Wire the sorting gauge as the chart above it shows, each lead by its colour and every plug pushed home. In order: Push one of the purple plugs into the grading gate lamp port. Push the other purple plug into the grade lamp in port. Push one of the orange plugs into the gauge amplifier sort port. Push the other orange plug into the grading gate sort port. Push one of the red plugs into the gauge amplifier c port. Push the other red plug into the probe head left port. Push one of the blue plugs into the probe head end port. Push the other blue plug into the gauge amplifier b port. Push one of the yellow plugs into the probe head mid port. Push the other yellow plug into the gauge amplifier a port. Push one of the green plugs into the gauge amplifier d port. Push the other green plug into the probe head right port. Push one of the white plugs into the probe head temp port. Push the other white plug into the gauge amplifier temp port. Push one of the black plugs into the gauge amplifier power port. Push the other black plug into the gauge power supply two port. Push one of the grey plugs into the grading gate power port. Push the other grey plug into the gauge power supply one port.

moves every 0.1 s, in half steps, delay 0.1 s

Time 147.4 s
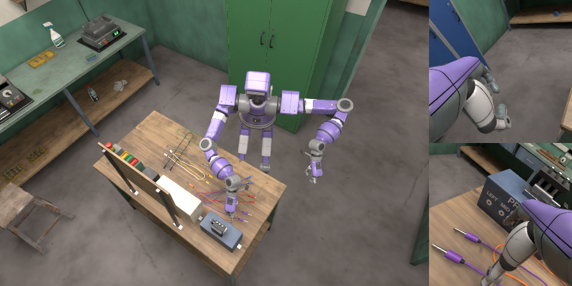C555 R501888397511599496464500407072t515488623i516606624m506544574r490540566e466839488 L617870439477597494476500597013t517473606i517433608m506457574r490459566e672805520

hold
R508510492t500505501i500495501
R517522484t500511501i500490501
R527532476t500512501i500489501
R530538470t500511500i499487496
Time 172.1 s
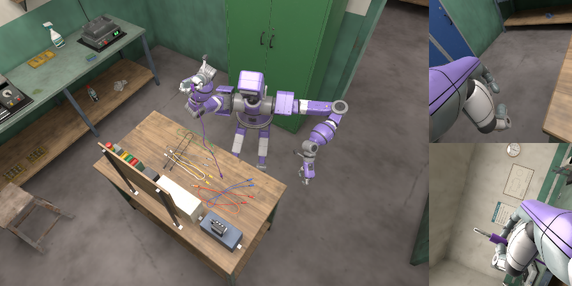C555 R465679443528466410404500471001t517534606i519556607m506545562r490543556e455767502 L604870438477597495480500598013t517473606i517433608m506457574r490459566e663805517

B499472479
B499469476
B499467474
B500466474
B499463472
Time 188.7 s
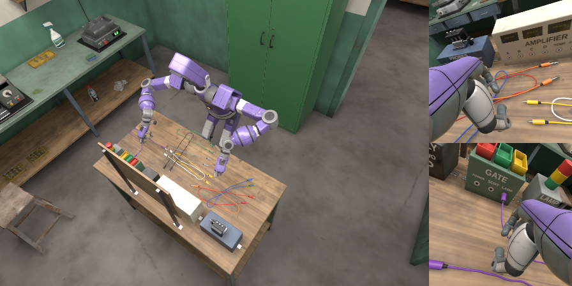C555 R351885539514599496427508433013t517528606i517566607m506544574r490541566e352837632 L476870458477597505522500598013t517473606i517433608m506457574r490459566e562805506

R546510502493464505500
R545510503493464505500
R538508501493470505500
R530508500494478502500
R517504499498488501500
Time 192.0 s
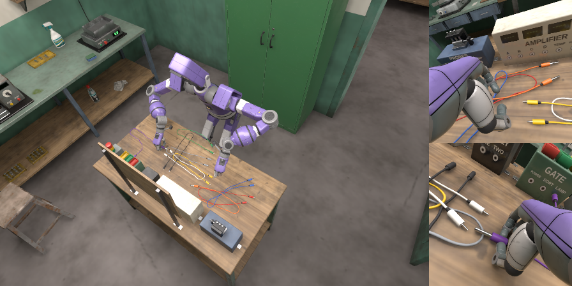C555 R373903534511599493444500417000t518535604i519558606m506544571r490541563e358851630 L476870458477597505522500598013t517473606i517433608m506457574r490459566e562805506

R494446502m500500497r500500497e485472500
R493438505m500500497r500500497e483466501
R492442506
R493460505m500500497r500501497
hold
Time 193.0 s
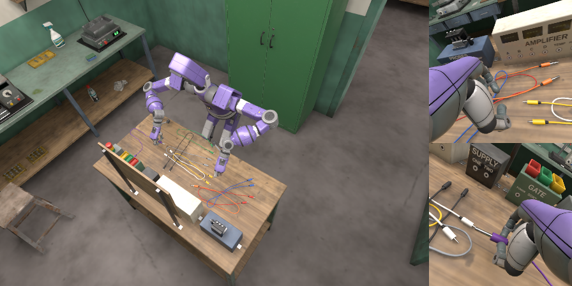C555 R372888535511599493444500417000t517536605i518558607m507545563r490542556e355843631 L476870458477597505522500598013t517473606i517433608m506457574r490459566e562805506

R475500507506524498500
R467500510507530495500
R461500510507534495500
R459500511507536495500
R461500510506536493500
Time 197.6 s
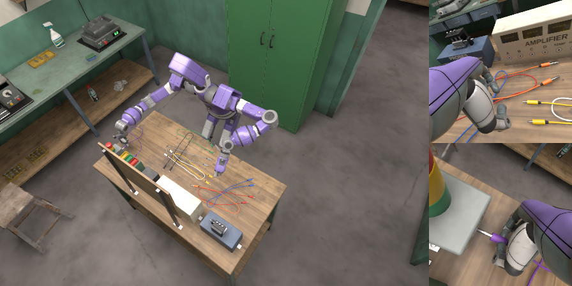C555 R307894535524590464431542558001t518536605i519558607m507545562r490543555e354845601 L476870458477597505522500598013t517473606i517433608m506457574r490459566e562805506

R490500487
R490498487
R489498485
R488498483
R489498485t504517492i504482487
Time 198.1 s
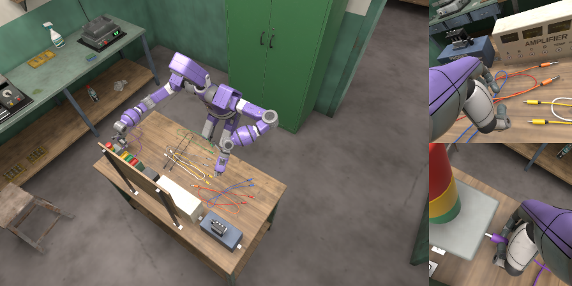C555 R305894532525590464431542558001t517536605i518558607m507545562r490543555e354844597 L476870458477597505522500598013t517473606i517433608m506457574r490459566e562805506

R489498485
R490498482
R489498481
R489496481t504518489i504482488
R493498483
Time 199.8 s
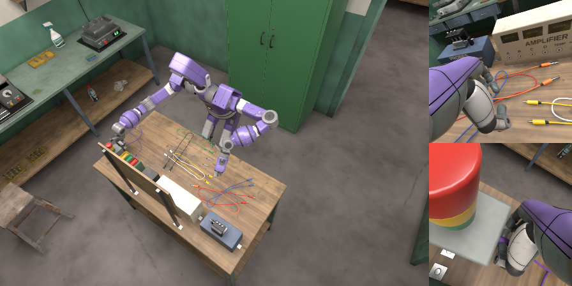C555 R303894529524590464431542559000t516536605i518558607m507545562r490543555e355843592 L475871458477597505522500598013t517473606i517433608m506457574r490459566e561807504

R501500497t500499500i500501500 L432548468498496490500
Rt500498499i500501499 L428552468498494490500
R500500500t500498500i500501499 L426552469498496490500
R499488507t500494501i499505499m500499502r500499502 L436542473497496493500
R500476520t501493502i499507499m500499506r500499505 L452532479498498494500
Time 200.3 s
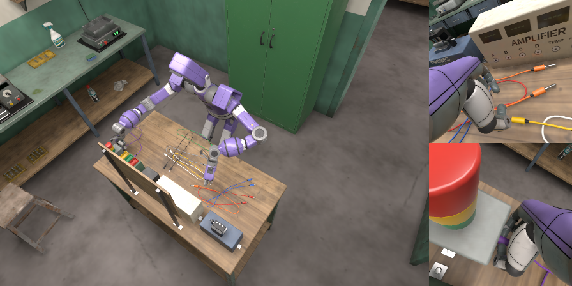C555 R303894529524590464431542558004t516534605i518561608m507545562r490543555e354843593 L460882451484599504519499598013t517473606i517433608m506457574r490459566e543825490

R509464535t501495501i499506500m500500507r500499505 L476516491498498496500
R519456550i499502500m500500506r500499505e484494564 L492506497
R535452561502496499500t501500500i500500501m500500506r500499505 L500500500
R551452563503490501500r500499505
R558458538502480506500r500499504
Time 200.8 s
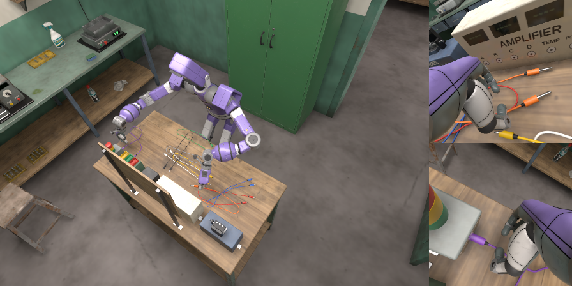C555 R307885539524590464430542558013t517527606i517567607m507544571r490541562e352842606 L452888447488599503517499599013t517473606i517433608m506457574r490459566e535831487

R557466510504470509500m500500502r500499502
R553474491505466511500
R549480481506464513500
R543480479503464512500
R543480479501464513500
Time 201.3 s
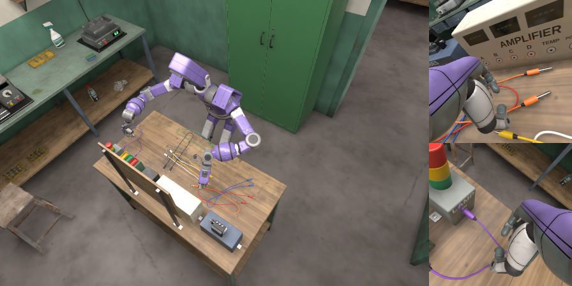C555 R321876543523594473414532539013t517527606i517567608m507544574r490540566e351841616 L452888447488599502517500599013t517473606i517433608m506457574r490459566e536831487

R540482487499466513500
R538486497499464513500
R532488513497464512500
R524492527497466512500
R518496542497466512500e502462582
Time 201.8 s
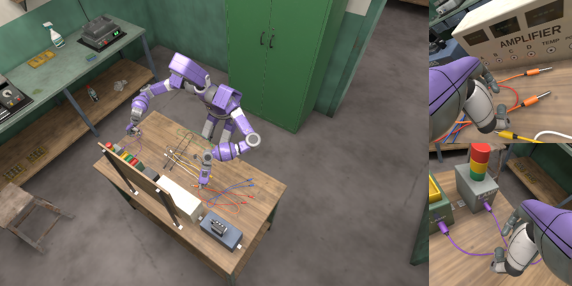C555 R331872541518596480402520508013t517527606i517567608m507544574r490540566e351840622 L452888447488599502517500599013t517473606i517433608m506457574r490459566e536831487

R514498553494466511500
R512500558494464511500
R512500558494464511500
R512500558494466511500
R511498556491466510500
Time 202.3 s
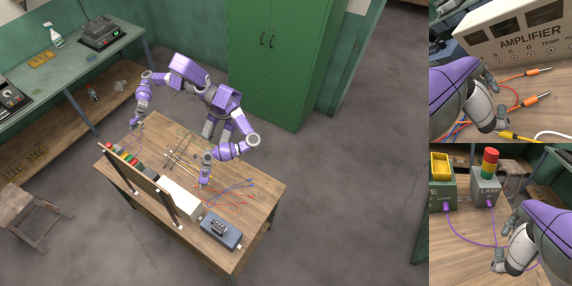C555 R335871554513597481403508476013t517527606i517567608m507544574r490540566e354824646 L452888447488599502517500599013t517473606i517433608m506457574r490459566e536831487

R512498547492470508500
R508500538493478505500
R504500520496488502500
hold
R498500501
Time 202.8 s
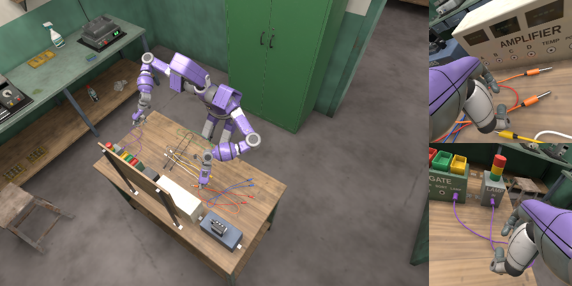C555 R338871565511597478411500454013t517527606i517567608m507544575r490540566e361798658 L452888447488599502517500599013t517473606i517433608m506457574r490459566e536831487

hold
L498502501
L487512501500502500500
L476526504
L464540507498504501500e468522492
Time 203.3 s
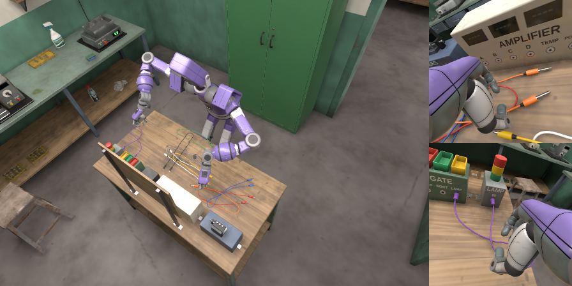C555 R337871565511597478411500454013t517527606i517567608m507544575r490540566e361797658 L451889447488599503517500598013t517473606i517433608m506457574r490459566e535832486

L460548508498504501500
L467548505
L482544503500502500500
L492532501
L498522501
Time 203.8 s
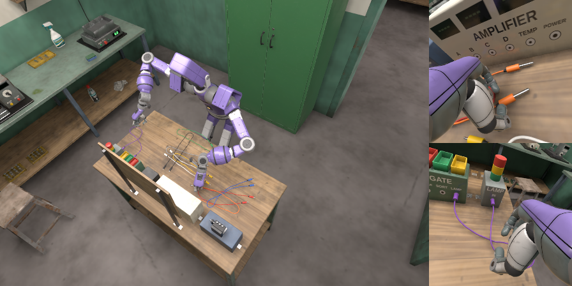C555 R337871565511597478411500454013t517527606i517567608m507544575r490540566e361797658 L442900448488599502520500598013t517473606i517433608m506457574r490459566e527839485

hold
hold
Lt500497500i500503500
Lt501495500i501505500
hold
Lt500497500i500505500
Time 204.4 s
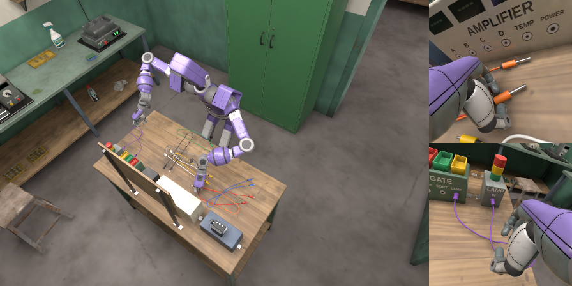C555 R337871565511597478411500454013t517527606i517567608m507544575r490540566e361797658 L442903449488599502520500598009t517471606i518435608m506457574r490459566e526840486

Li500505500
Lt500499500
L500502500t500498500i501505500
Lt500498499i500503499
Lt501490495i502509494m500500498r500500498
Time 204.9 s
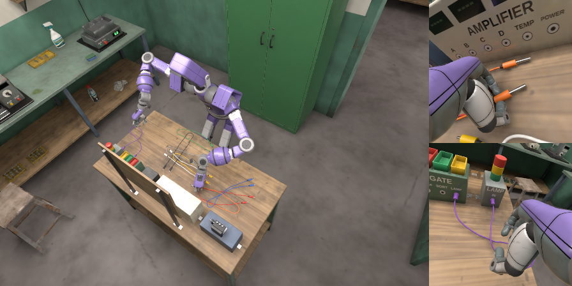C555 R337871565511597478411500454013t517527606i517567608m507544575r490540566e361797658 L442903448488599502520500598003t518467606i518441608m506457574r490459566e526840486

Lt502483490i503515489m500500497r500500497
L500500500t503482490i504517489m500500497
L500490500t502482490i503518490m500500497r500500497
L500478500m500500497r500500497
L504456498m500500497
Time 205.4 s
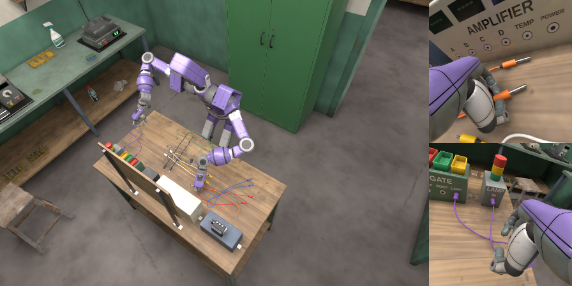C555 R337871565511597478411500454013t517527606i517567608m507544575r490540566e361797658 L442903449488599502520500598000t518465605i519443606m506457570r490459562e526840486

L507438497t503482490m500500497r500500497
L509436496
L508448499i503518488m500500497r500499497
L504470500
hold
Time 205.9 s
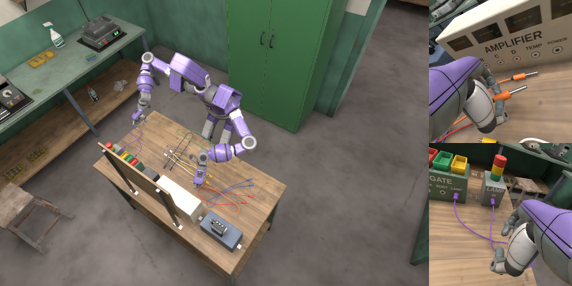C555 R337871565511597478411500454013t517527606i517567608m507544575r490540566e361797658 L444889448488599502520500598000t517465605i519443608m506457566r490459558e530835485

Lm500499498r499499499
hold
L502496499
L507478497500492504500
L514458498500484511500e518476501
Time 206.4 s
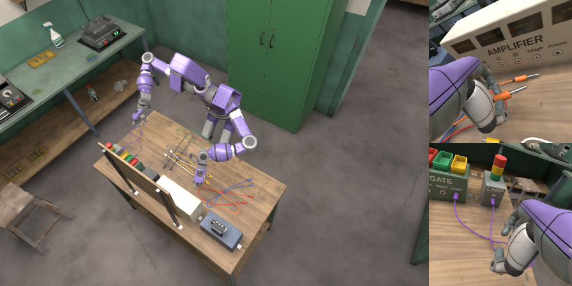C555 R337871565511597478411500454013t517527606i517567608m507544575r490540566e361797658 L444887448488599502520500598000t517465605i519443607m506456563r489458556e530834485

L522438499503476516500
L527422497502470521500
L529416496502468521500
L529416496501468522500
L527416497499468522500
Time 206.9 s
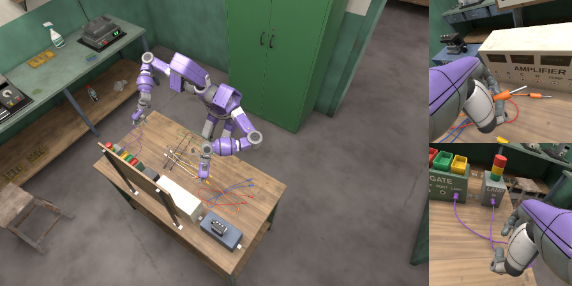C555 R337871565511597478411500454013t517527606i517567608m507544575r490540566e361797658 L450868447471596498495500600000t517465605i519443607m506456563r489458556e537827486

L528416499496470521500
L527412497495472524500
L527410497494474527500
L527408497493480529500
L525406498490484533500
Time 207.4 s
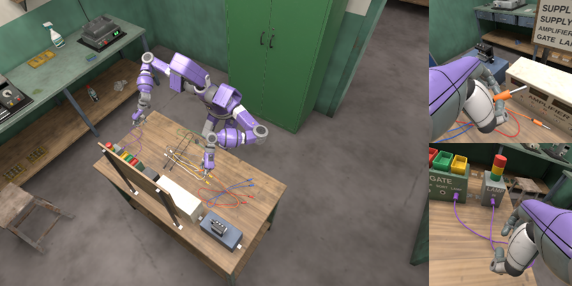C555 R337871565511597478411500454013t517527606i517567608m507544574r490540566e361797658 L457844446452586484469500595000t517465605i519443607m506456563r489458556e544819489

L523406497486490534500
L519412498486494534500
L519412498487498536500
L516416497487500536500
L516416497485498535500
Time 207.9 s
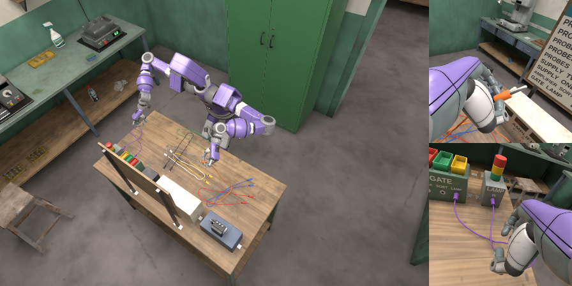C555 R337871565511597478411500454013t517527606i517567608m507544575r490540566e361797658 L462819445429564471462500592000t517465605i519443607m506456563r489458556e556809498

L514416498485496535500e531476537
L513416501485494535500e521486528
L512418502485492535500e514496518
L510422502484488533500
L507422501483484531500
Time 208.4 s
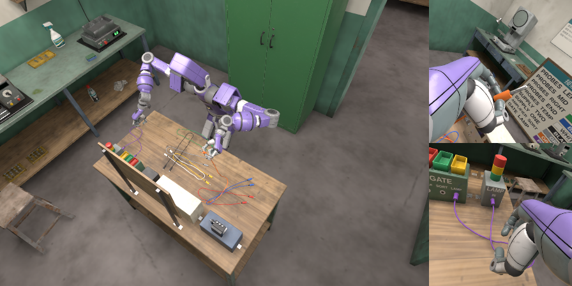C555 R337871565511597478411500454013t517527606i517567608m507544575r490540566e361797658 L464798445416537461458500591000t517465605i519443607m506456563r489458556e562804507

L503428503484482529500
L502430506484480529500
L502430506482478529500
L502432504481478526500t504483491i504518487m500499500r500499499
L500432504480476524500
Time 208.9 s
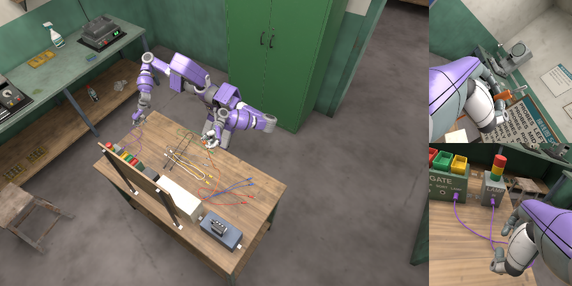C555 R337871565511597478411500454013t517527606i517567608m507544575r490540566e361797658 L466775445419503441441500581000t517465605i519443607m506456563r489457556e557806500

L500430504480476524500
L500428504481474521500
L500424504480472519500e415502443
L498414505479470518500e404486448
L497408503482468514500e403468457
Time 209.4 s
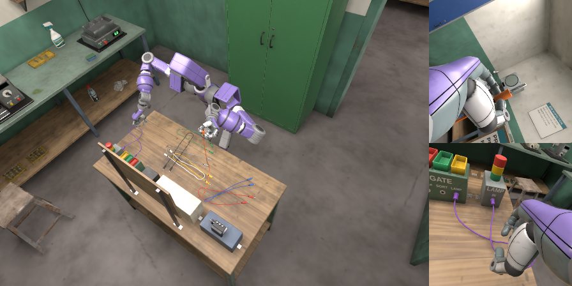C555 R337871565511597478411500454013t517527606i517567608m507544575r490540566e361797658 L467754446437477426424500565001t519465605i519443607m506455563r489457555e538810484

L499400503487466510500
L499396503490464507500
Re501498502 L499392503493462503500e410426488
L496394502498462501500e425420502
L499392503500466500500e429416513
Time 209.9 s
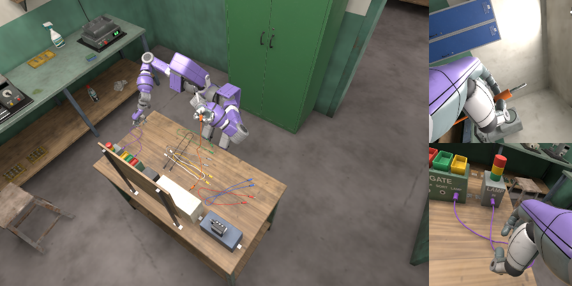C555 R337871565511597478411500454013t517527606i517567608m507544574r490540566e361797658 L468726446465466413407500537001t519465605i519443607m506455563r489457555e512797477

L499392503500470500500e438416522
L501390502498474501500
L500392500497482499500
L498394501497490499500
L500398500e462432544
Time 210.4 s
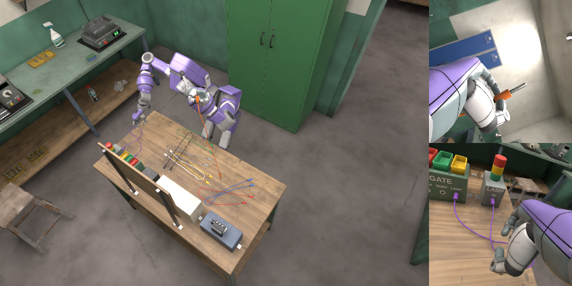C555 R337871565511597478411500454013t517527606i517567608m507544575r490540566e361797658 L469697446487466407401500514001t519465605i519443607m506455563r489457555e495774483

L500410500e469438544
L500432500500500500500e475454539
L498462496
L498488496
hold
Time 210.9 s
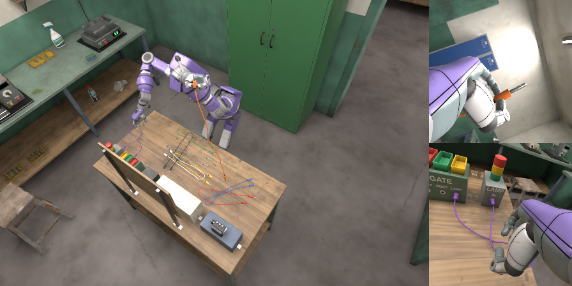C555 R337871565511597478411500454013t517527606i517567608m507544575r490540566e361797658 L468679446488466407401500513001t519465605i519443607m506455563r489457555e487760494

hold
hold
hold
hold
hold
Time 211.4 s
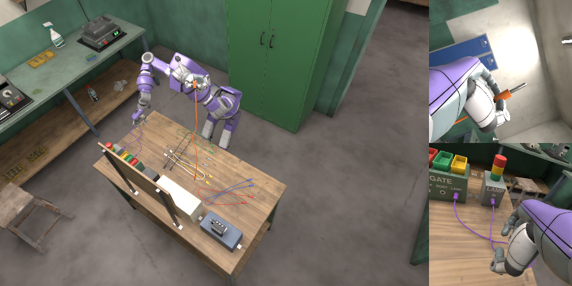C555 R337871565511597478411500454013t517527606i517567608m507544575r490540566e361797658 L468679446488466407401500513001t519465605i519443607m506455563r489457555e487760493

hold
hold
hold
hold
hold
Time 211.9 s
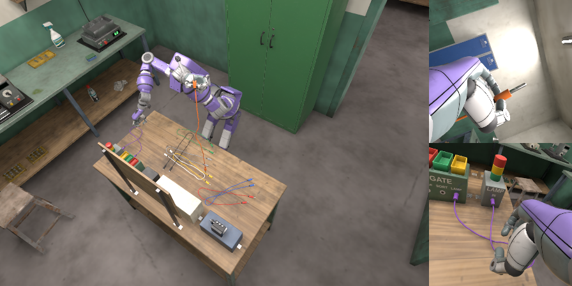C555 R337871565511597478411500454013t517527606i517567608m507544575r490540566e361797658 L469679446488466407401500513001t519465605i519443607m506455563r489457555e487760493

hold
hold
hold
hold
hold
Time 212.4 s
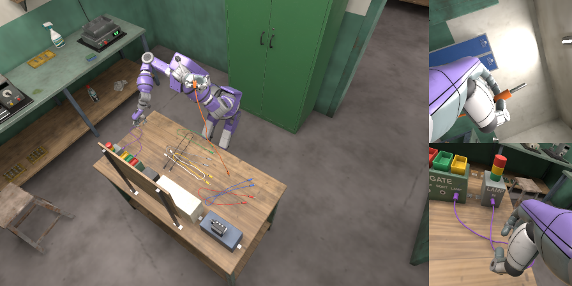C555 R337871565511597478411500454013t517527606i517567608m507544575r490540566e361797658 L469679446488466407401500513001t519465605i519443607m506455563r489457555e487760493

hold
hold
hold
hold
hold
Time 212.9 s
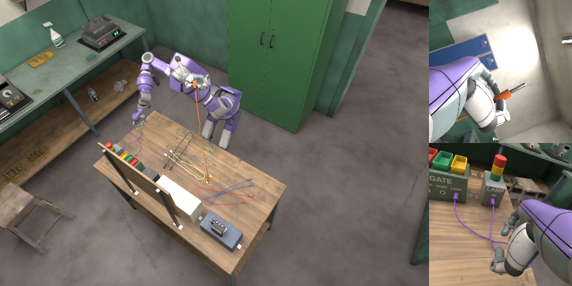C555 R337871565511597478411500454013t517527606i517567608m507544575r490540566e361797658 L469679446488466407401500513001t519465605i519443607m506455563r489457555e487760493

Lt501483491
hold
hold
hold
hold
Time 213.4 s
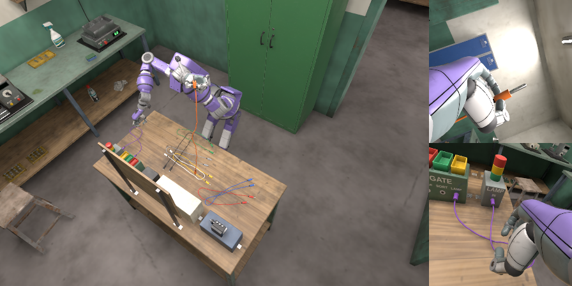C555 R337871565511597478411500454013t517527606i517567608m507544575r490540566e361797658 L469679446488466407401500513001t518465605i519443607m506455563r489457555e487760493

hold
hold
hold
hold
hold
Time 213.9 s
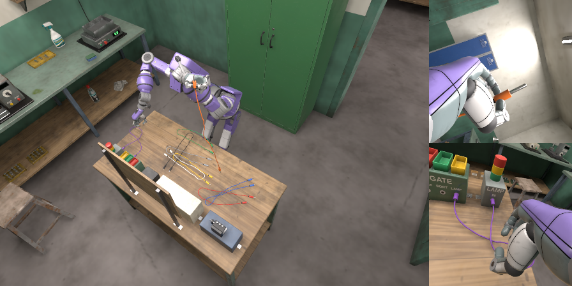C555 R337871565511597478411500454013t517527606i517567608m507544575r490540566e361797658 L469679446488466407401500513001t518465605i519443607m506455563r489457555e487760493

hold
hold
hold
hold
hold
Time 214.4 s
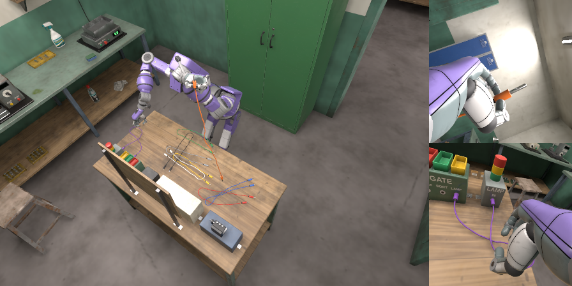C555 R337871565511597478411500454013t517527606i517567608m507544575r490540566e361797658 L469679446488466407401500513001t518465605i519443607m506455563r489457555e487760493

hold
hold
hold
hold
hold
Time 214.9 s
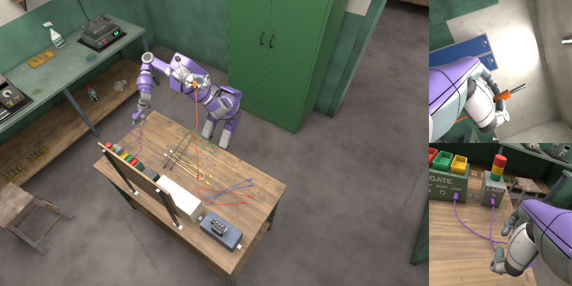C555 R337871565511597478411500454013t517527606i517567608m507544575r490540566e361797658 L469679446488466407401500513001t518465605i519443607m506455563r489457555e487760493

hold
hold
hold
hold
hold
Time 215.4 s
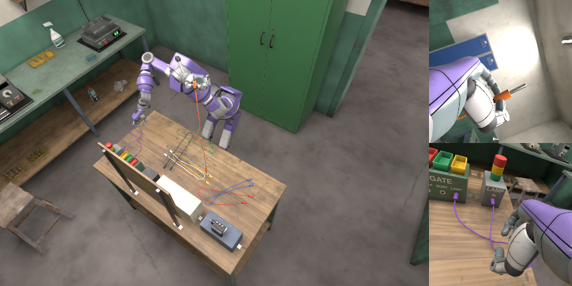C555 R337871565511597478411500454013t517527606i517567608m507544575r490540566e361797658 L469679446488466407401500513001t518465605i519443607m506455563r489457555e487760493

hold
hold
hold
hold
hold
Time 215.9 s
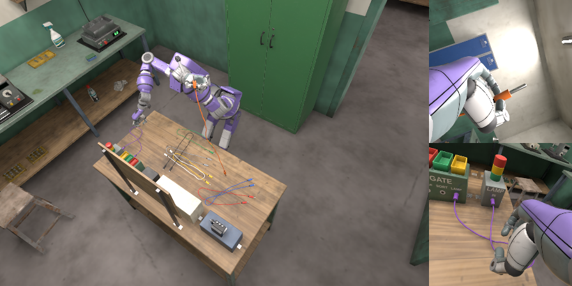C555 R337871565511597478411500454013t517527606i517567608m507544575r490540566e361797658 L469679446488466407401500513001t518465605i519443607m506455563r489457555e487760493

hold
hold
hold
hold
hold
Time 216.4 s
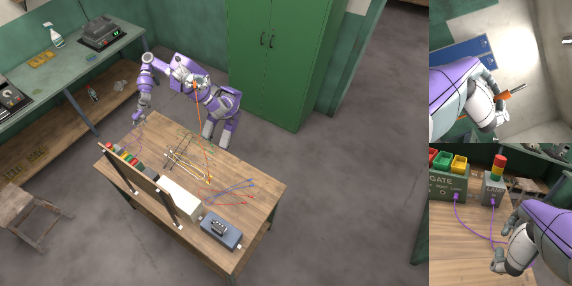C555 R337871565511597478411500454013t517527606i517567608m507544575r490540566e361797658 L469679446488466407401500513001t518465605i519443607m506455563r489457555e487760493

hold
hold
hold
hold
hold
